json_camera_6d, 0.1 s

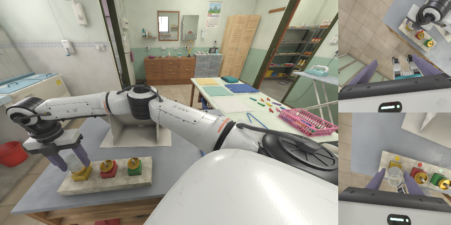R -370 210 448, 0 83 56, 98 -13 18, 68. L -348 96 120, 0 82 57, 62 -44 65, 128. Base. Head -52 34. Camera 539, 0 -82 -57
{"right": {"position": [-0.370, 0.210, 0.448], "rotation": [-0.220, -0.550, 0.806, 0.975, -0.126, 0.181], "gripper": 0.068}, "left": {"position": [-0.348, 0.096, 0.120], "rotation": [-0.784, -0.351, 0.511, 0.620, -0.444, 0.647], "gripper": 0.128}, "base": [0.000, 0.000, 0.000], "head": [-0.901, 0.601]}

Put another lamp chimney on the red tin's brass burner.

{"right": {"position": [-0.370, 0.203, 0.444], "rotation": [-0.220, -0.551, 0.805, 0.976, -0.125, 0.181], "gripper": 0.068}, "left": {"position": [-0.348, 0.096, 0.120], "rotation": [-0.784, -0.351, 0.511, 0.620, -0.444, 0.647], "gripper": 0.128}, "base": [0.000, 0.000, 0.000], "head": [-0.899, 0.601]}
